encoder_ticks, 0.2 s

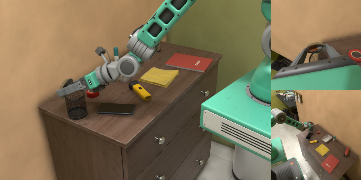R joints -22 20 54 74 -13 -33 2, 657 311 819, 75 50 -42, 46 -86 -21, 77. Torso joints 486. Camera -249 813 1396, 64 -58 -51, -69 -72 -4
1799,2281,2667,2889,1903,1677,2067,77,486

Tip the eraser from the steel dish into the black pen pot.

1799,2280,2668,2890,1903,1677,2066,67,486
